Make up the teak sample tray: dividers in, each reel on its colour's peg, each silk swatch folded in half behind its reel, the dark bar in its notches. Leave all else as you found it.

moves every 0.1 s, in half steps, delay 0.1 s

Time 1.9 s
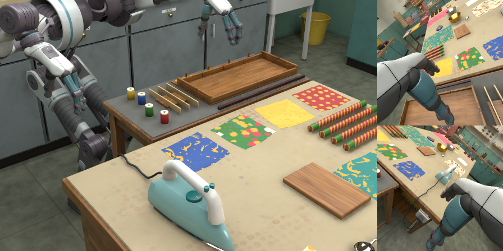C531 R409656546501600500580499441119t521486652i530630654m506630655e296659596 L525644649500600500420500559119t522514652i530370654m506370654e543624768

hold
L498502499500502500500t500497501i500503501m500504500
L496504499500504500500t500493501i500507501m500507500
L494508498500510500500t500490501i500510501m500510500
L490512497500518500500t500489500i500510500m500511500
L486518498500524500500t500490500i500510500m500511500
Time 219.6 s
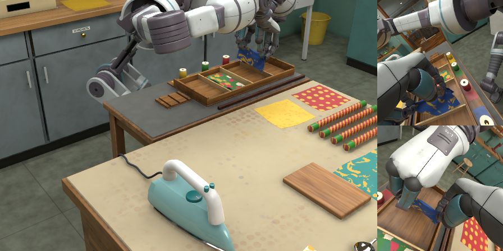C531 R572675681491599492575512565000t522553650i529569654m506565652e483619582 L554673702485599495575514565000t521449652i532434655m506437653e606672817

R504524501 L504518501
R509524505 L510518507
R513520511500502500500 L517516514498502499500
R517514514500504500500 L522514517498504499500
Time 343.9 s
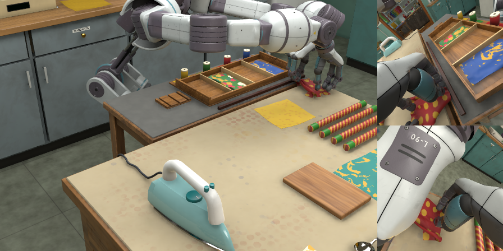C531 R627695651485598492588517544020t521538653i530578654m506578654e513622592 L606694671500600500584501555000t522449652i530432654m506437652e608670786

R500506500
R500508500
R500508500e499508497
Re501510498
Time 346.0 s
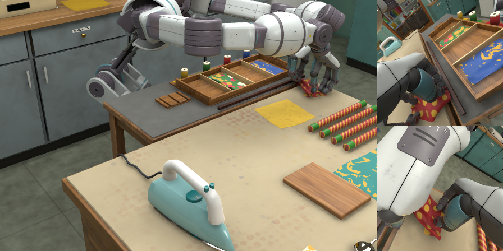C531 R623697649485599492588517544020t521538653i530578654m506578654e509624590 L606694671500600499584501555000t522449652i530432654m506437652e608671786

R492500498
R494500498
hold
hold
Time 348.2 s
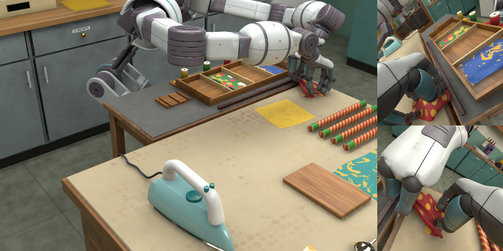C531 R621697648502600501589497545026t521535653i530582655m506581654e497629584 L606694671500600499584501555000t522449652i530432654m506437652e608671786

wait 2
Rt501504500i500495500m500497500
Rt501505500i500494500m500496500
Rt501506500i500494500m500496500
Rt500506499i500494499m500495500
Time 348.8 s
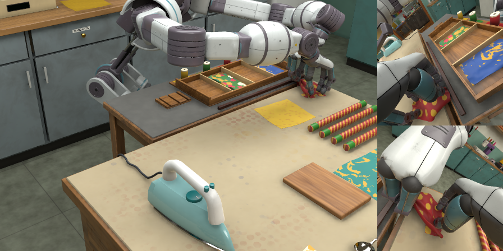C531 R621697648502600501589498545021t521536654i529577655m506578654e497629584 L606693671500600499584501555000t522449652i530432654m506437652e608671786

Rt500507499i500494499m500495500
Ri500494500m500495500
Rm500495500
Rt501505500i500496500m500495500
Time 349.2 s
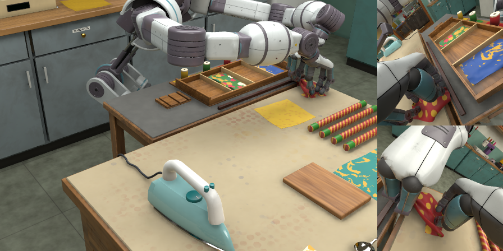C531 R621697648502600501589498545010t521540653i529570655m506572654e497629584 L606693672500600499584501555000t522449652i530432654m506437652e608671786

Ri500494500m500495500
Rt501506500m500495500
Rt501507500i500494500m500495500
Rt500507499i500495499m500495500
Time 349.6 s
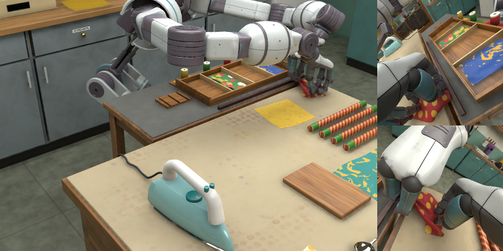C531 R620697648502600501589498545002t521543654i529564655m506566655e497629584 L606693671500600499584501555000t522449652i530432654m506437652e608671786

Rt500508499m500495500
Rt500508499
hold
Rt501508499
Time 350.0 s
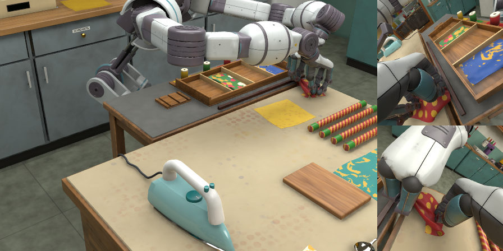C531 R620697648502600501589498545000t521547654i530562655m506561655e497629584 L606693672500600499584501555000t522449652i530432654m506437652e608671786

Rt501508497i500495498m500498499
Rt502517494i500490496m501495498
Rt503525490i499484493m501493496
Rt503526490i499483493m501493496
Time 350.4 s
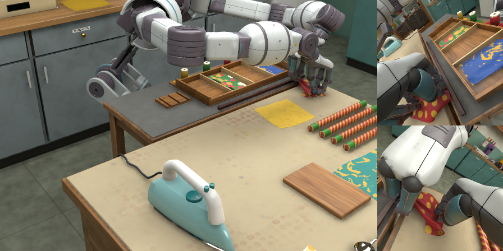C531 R621697648502600501589497545000t520550653i530561654m506558653e497629584 L606693671500600499584501555000t522449652i530432654m506437652e608671786

hold
hold
Ri493490495
hold
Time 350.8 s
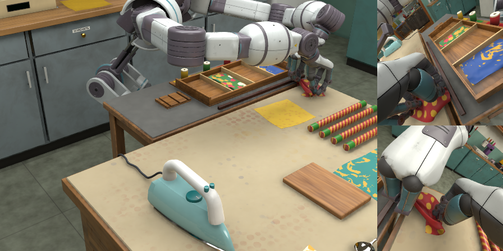C531 R621697648502600501589497545000t521553653i535557653m506558653e497629584 L606693672500600499584501555000t522449652i530432654m506437652e608671786

R501508498i494489495
Ri497485493
Ri498483493
hold
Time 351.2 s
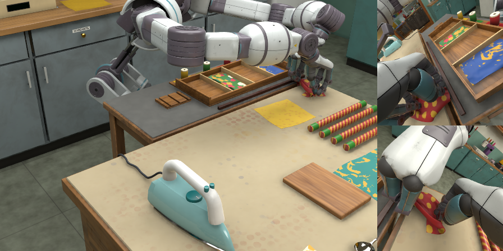C531 R621698648502600502589497545000t520554652i533560654m506559654e497630584 L606693672500600499584501555000t522449652i530432654m506437652e608671786

hold
Ri494487494
hold
hold
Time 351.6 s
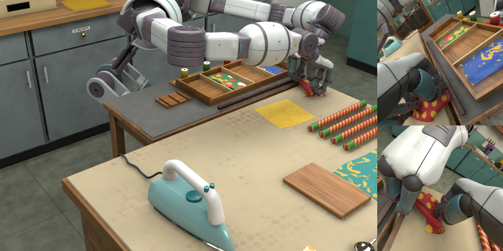C531 R621698648502600502589497545000t518554652i528562655m506560654e497630584 L606693672500600499584501555000t522449652i530432654m506437652e608671786

Ri500483492
hold
hold
R501506498i502482493
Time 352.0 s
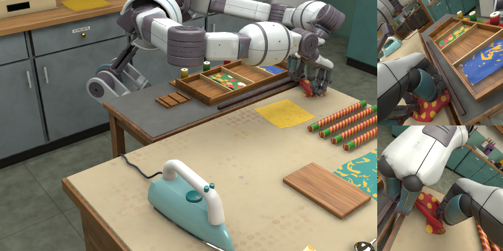C531 R621698648503600501589497545000t517554652i527562654m506560654e497630584 L606693672500600499584501555000t522449652i530432654m506437652e608671786

R501504498
R501498498
R500494500
R500490500
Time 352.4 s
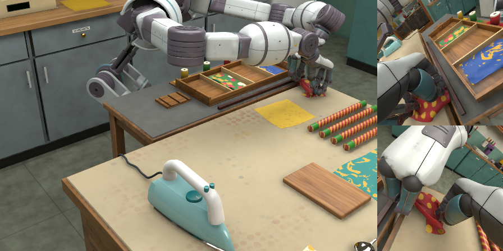C531 R621697648502600502589497545000t517553652i527562654m506560654e496629584 L606694671500600499584501555000t522449652i530432654m506437652e608671786

R500486500
R500484500
R500486500
R500488500
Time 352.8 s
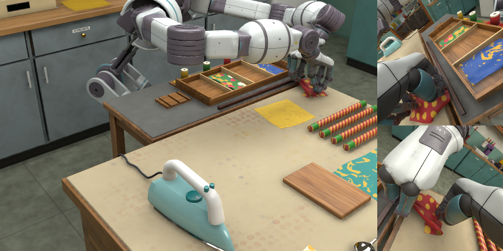C531 R621694648502600502589497545000t517553652i527562654m506560654e496628584 L606694671500600499584501555000t522449652i530432654m506437652e608671786

R500490500
R500492500
Rt504498501i503502500m500504500
Ri503503501m500505501
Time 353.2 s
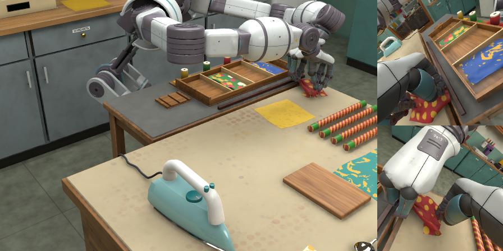C531 R621692648502600502589497545000t518553652i528562655m506561654e496627584 L606694671500600499584501555000t522449652i530432654m506437652e608671786

Rt503497501i503503501m499505501
Rt502497500i501503500
R500500500i501504500
hold
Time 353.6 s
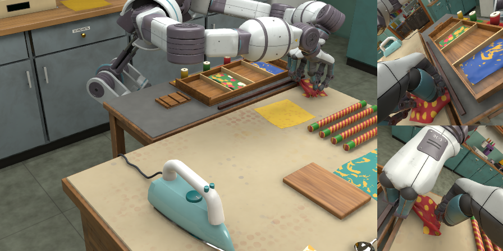C531 R621693648502600502589497545000t517551652i530561654m505565655e496627584 L606694671500600499584501555000t522449652i530432654m506437652e608671786

Rt503501499i501504500m500499499
Rt503502499i501504500
Ri501504500m501499499
Rm501499500
hold
Rm500498500
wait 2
Rt502502499
hold
Rt502500500i502507501m500500499
R500498500t502491501i503515502m500509500
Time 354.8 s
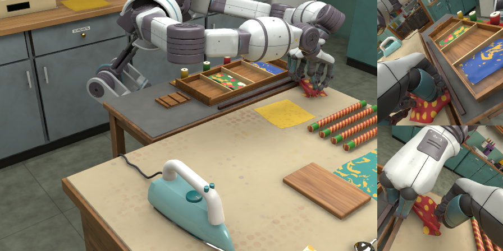C531 R621692648502600502589497545000t517550651i531560654m505564655e496627584 L606694671500600499584501555000t522449652i530432654m506437652e608671786

R499498497t502479501i502525503m500518501
R497494497497502501500t501475501i500526500m500523501e500500500
R497492495497504503500t501482500i499520500m500517500e502500501
R497490495t501492500i498510498
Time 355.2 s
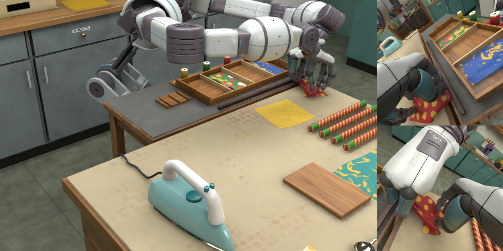C531 R620692647501600501590498544035t519529653i533585656m505584655e496627584 L606694671500600499584501555000t522449652i530432654m506437652e608670786

R495492494499504502500i498503499
R494492494499504504500t501500500
R492494493i499499500
R492496493499502502500
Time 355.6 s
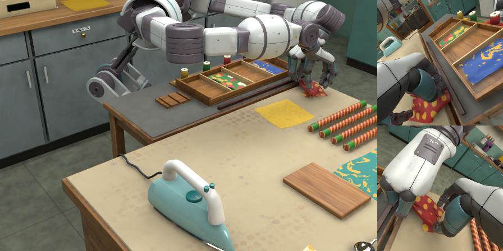C531 R619690646499600500591501542045t520525653i530591655m505589655e495627584 L606694671500600499584501555000t522449652i530432654m506437652e608670786

R492500493499502502500t500501501
R492500491t501502501i500499500m500501500
R492500491497502501500
R492500493
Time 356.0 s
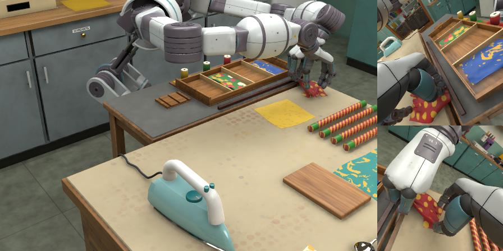C531 R617690645498600500591502541044t521526653i530590655m505590655e493626583 L606694671500600499584501555000t522449652i530432654m506437652e608670786

R491502495499500502500
R493502496
hold
hold
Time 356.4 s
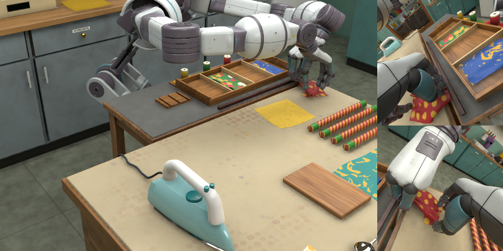C531 R616690644497600499591503541043t521527653i530590655m505590655e492626583 L606694671500600499584501555000t522449652i530432654m506437652e608670786

hold
R500502500
R500504500
R500506500
R499508502
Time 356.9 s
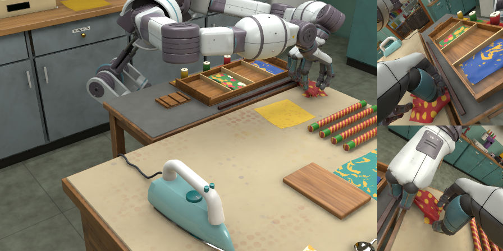C531 R616691644497600499591503541043t521527653i530590655m505590655e492627583 L606694671500600499584501555000t522449652i530432654m506437652e608670786

R499512504
R499512504
R499512504
R499512502
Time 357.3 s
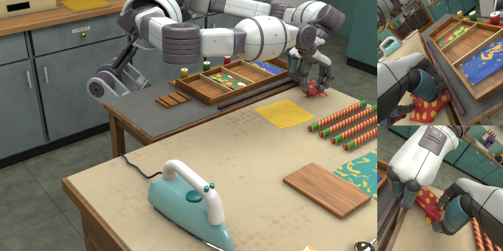C531 R616693644497600499591503541043t521527653i530590655m505590655e493627583 L606694671500600499584501555000t522449652i530432654m506437652e608670786

R499514502
R501514503
R501512503
R500510500
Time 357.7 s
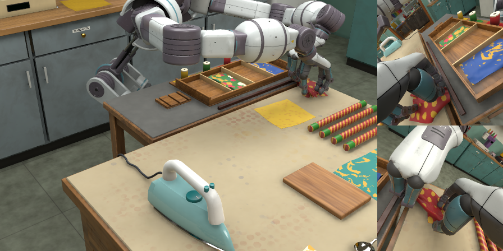C531 R616696645497600499591503541043t521527653i530590655m505590655e493628583 L606694671500600499584501555000t522449652i530432654m506437652e608670786

R500508500500502500500
hold
R500502500
hold
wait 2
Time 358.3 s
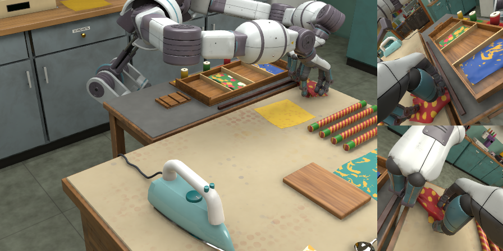C531 R616697645497600499592503540043t521527653i530590655m505590655e493628583 L606694671500600499584501555000t522449652i530432654m506437652e608670786

Rt500504500i500495500m501496500
Rt500507500i500492500m501492500
Rt500510500i500489500m500490500
Rt500511500i500493500m500489500
Rt500504500i500493500m500494500
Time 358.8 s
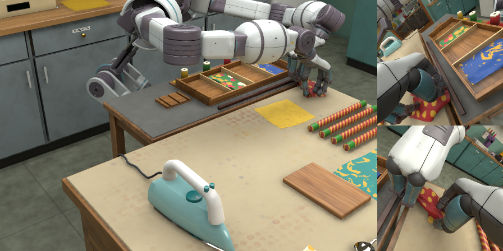C531 R616697645497600499592503540023t522536654i530579655m506580655e493628583 L606694671500600499584501555000t522449652i530432654m506437652e608670786

Rt500504500m500496500
Rt500504499i500495499m500498499
Rt501513496i499491497m500495498
Rt501516495i499489496m500494498
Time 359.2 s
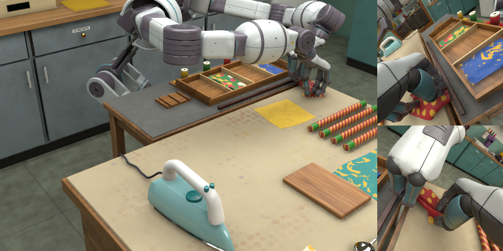C531 R616697645497600499592503540010t522543652i530572654m506575654e493628583 L606694671500600499584501555000t522449652i530432654m506437652e608670786

Rt501509497i500494498m500496499
Rt500501500i500499500m500499500
Rt500498501i500501501m500501501
Rt499496502i500501501
hold
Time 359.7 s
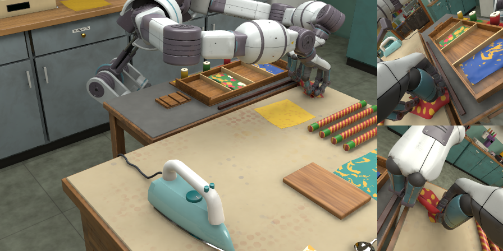C531 R616697645497600499592503540002t522548651i529569653m506572654e493628583 L606694671500600499584501555000t522449652i530432654m506437652e608670786

Rt499497501
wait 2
Rt500499500i500501500
hold
Rt501506498i500496499m500498499
Rt502514495i500491497m500495498
Rt502520493i500487495m500493497
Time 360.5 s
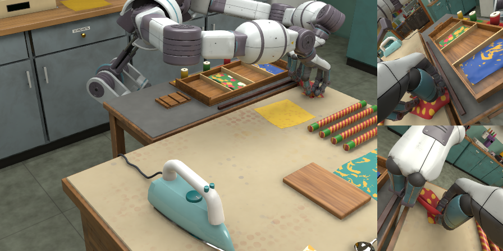C531 R616697645497600499592503540002t522547651i530568653m506571653e493628583 L606694671500600499584501555000t522449652i530432654m506437652e608670786

hold
Rm500497499
hold
Ri499488496
Rt502515494
Rm500498499
Rt502516494i499487495m500497499
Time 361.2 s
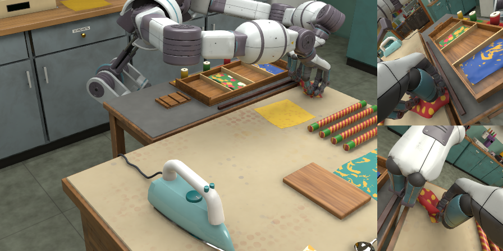C531 R616697645497600499592503540000t522551651i530568654m506566652e493628583 L606694671500600499584501555000t522449652i530432654m506437652e608670786

hold
R500498500
R500496500t502517494
R500494500m501497499
R500492500
R500488500i499486495
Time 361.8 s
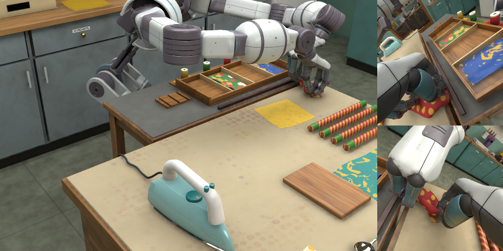C531 R616696645497600499592503540000t522551651i530568654m506566652e493628583 L606694671500600499584501555000t522449652i530432654m506437652e608670786

R500486500501500498500m500496499
R500486500t502517493
R500488500i499486494
R502492501t503518493i499485494m500496498
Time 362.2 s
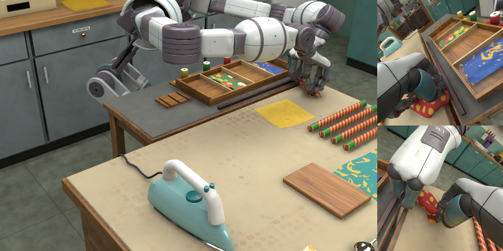C531 R616693645498600499592502540000t521551652i530567654m506565653e493627583 L606694671500600499584501555000t522449652i530432654m506437652e608670786

R502496501
hold
hold
hold
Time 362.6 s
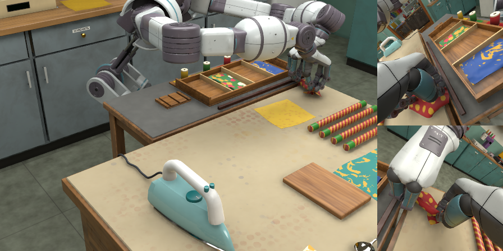C531 R616693645498600499592502540000t521551652i529567654m506565652e493626583 L606694671500600499584501555000t522449652i530432654m506437652e608670786

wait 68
R500498500 L500498500
R500494500 L500494500
R500488500501498498500 L500486500500502500500
R500484500e498502499 L498480499500504500500
R502480501e498502499 L498476499500504500500
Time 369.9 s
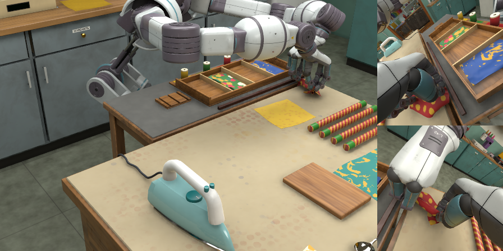C531 R616691645499600499591501540000t521551652i529567654m506565652e492626583 L606692671499600499584501554000t522449652i530432654m506437652e608669785

R502478501501500498500 L498474499500504500500
R502476501501498498500 L498472499499504502500
R501472503 L498468499499504502500e500476492
R501472504503496499500 L496470501
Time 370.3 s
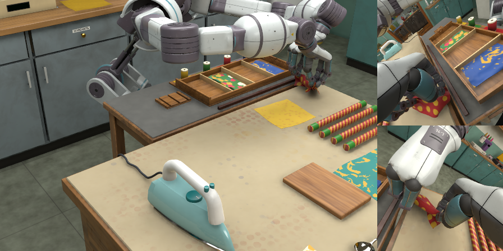C531 R616686645500600500591500541000t521551652i529567654m506565652e492625583 L606686671499600499586502551000t522449652i530432654m506437652e608667784

R500468506503494499500 L495466503
R498466508501492498500e498500499 L492466504500498500500
R499460510500490500500 L490460505500496500500
R496462513500490500500 L487460508502494501500
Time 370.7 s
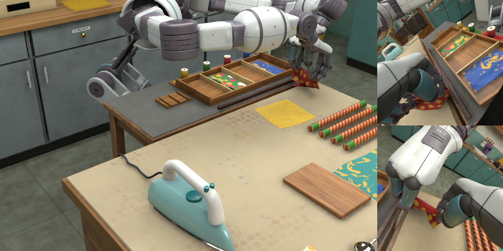C531 R616679646501600500589499545000t521551652i529567654m506565652e492624583 L604679672499600499586501551000t522449652i530432654m506437652e609663784

R495460517500488500500 L483460514502494501500
R488466524500490500500 L479466519500494500500
R483472528502490501500 L476470524500494500500
R478478537503490499500 L471478531503494499500
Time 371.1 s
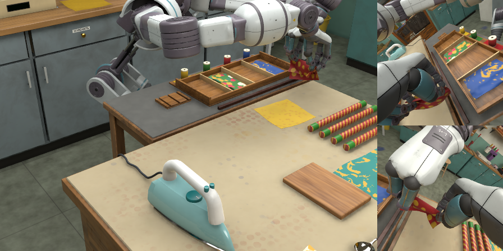C531 R614672650501600500586499552000t521551652i529567654m506565652e492622584 L601672675499600499583501555000t522449652i530432654m506437652e609660787

R473482540503490499500 L468484536504494499500e504488541
R469488545501492498500 L462488541504494501500
R467490546501492498500 L462488542504494501500
R469492547503492499500 L462492542504496501500
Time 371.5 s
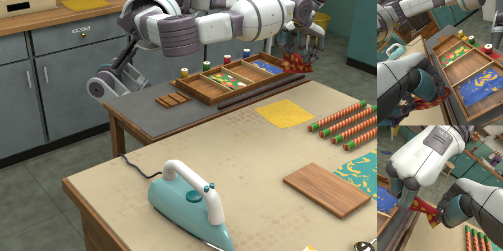C531 R609669659503600501582497557000t521551652i529567654m506565652e490620584 L594668682500600502581499559000t522449652i530432654m506437652e610659796

R467492546503494499500e494502498 L463494543504496501500
R467496546503496499500 L463496543504498501500
R465498546503498499500 L465496546504498499500
R465496546503498499500 L465496546504500499500
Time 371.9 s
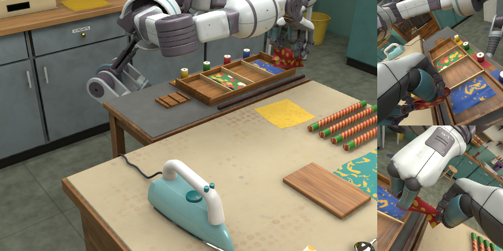C531 R602667669504600503580495560000t521551652i529567654m506565652e489620584 L586667691500600504579497561000t522449652i530432654m506437652e610659803

R463498545503498499500 L465498546504500499500e498496541
R465500546503500499500 L463500545504500501500
R463502545503500499500 L465500546504500501500
R463502545503500497500e496498501 L465500546504500501500
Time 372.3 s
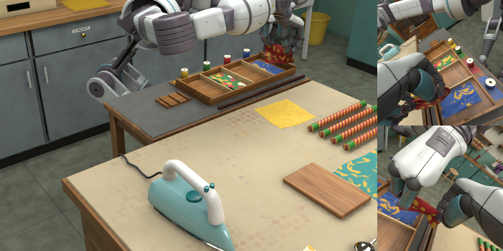C531 R595667678505600504579493561000t521551652i529567654m506565652e487618584 L578667701501600507579495561000t522449652i530432654m506437652e609659811

R465500546e498500499 L467500546504500499500
R468500540e502498501 L468500540504500499500
R472500535501500498500 L472500535
R480500525 L480500525504500501500
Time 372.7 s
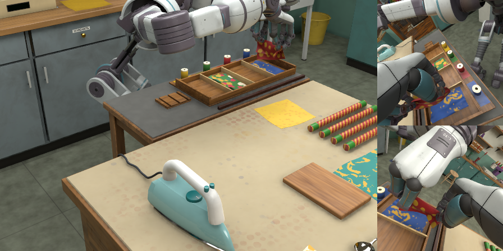C531 R588667687507600505579491561000t521551652i529567654m506565652e487618584 L572667710502600509579493561000t522449652i530432654m506437652e608659818

R487500515 L489500515
R496500505502500501500 L496500505
L497500501
R500500500
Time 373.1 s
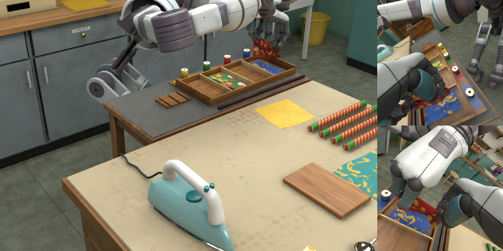C531 R586667690508600506579490561000t521551652i529567654m506565652e487617584 L569667713502599510579493561000t522449652i530432654m506437652e608659819

hold
hold
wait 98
R500504500 L500504500
R500510500501500498500 L502510501501500498500
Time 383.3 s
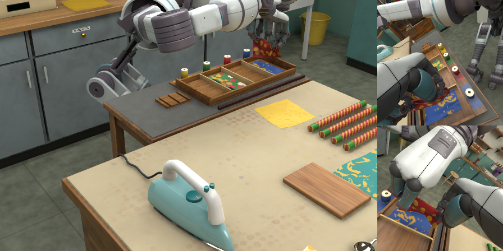C531 R586667690508600506579490561000t521551652i529567654m506565652e487617584 L569667713501599510579493561000t522449652i530432654m506437652e608659819

R499520502 L502518501501502496500
R499526502503500497500 L500526500
R502534501504500495500 L500534500503500497500e498506506
R501538498504500495500 L499538502504500495500
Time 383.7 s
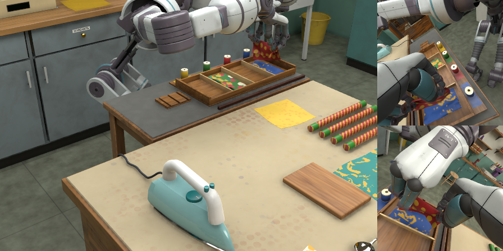C531 R586671691509599507579488560000t521551652i529567654m506565652e487620583 L569671713503599511579491560000t522449652i530432654m506437652e608661820

R498536499503500497500 L498534499504500495500
R494532498503500497500 L494532498503500497500
R493530496503500497500e488526492 L493530496503500497500
R492528493503500497500 L491528495
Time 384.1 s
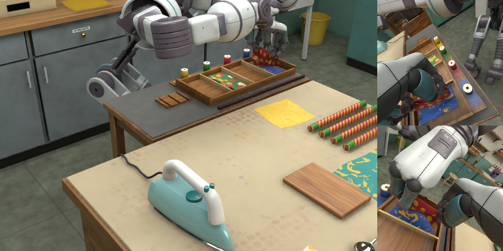C531 R585679690512599509578485560000t521551652i529567654m506565652e485624582 L569678713506599514579487560000t522449652i530432654m506437652e607663819

R492524493503500497500 L492524493501500498500
R490524493 L490522493501500498500
R490520493501500498500 L488520492501500498500
R488518490501500498500 L487518489501500498500
